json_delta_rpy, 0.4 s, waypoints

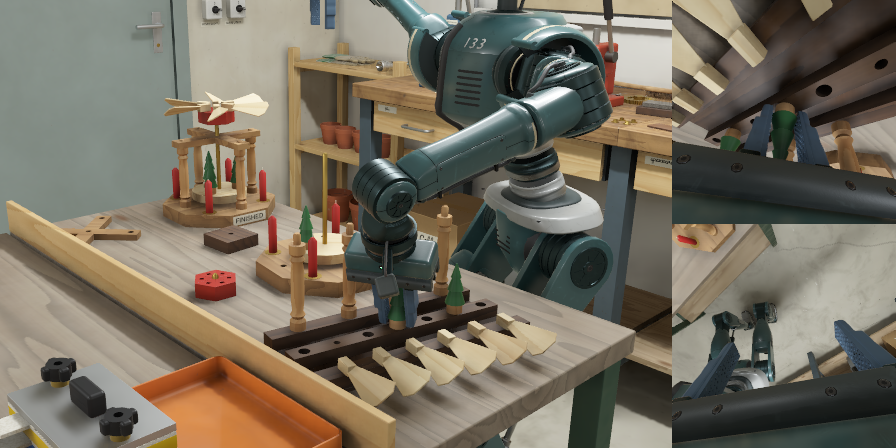R 304 -325 360, 0 0 -100, 0 -100 0, 110. L 428 505 42, -22 -30 -93, 81 -59 0, 26. Base. Camera 787 1428 500, -27 -91 -32, -96 28 1

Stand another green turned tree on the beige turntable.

{"left": {"position": {"x": -0.3, "y": 0.2, "z": 35.8}, "rotation": {"roll": 0.1, "pitch": 0.0, "yaw": 0.1}, "grip": 0.00}}
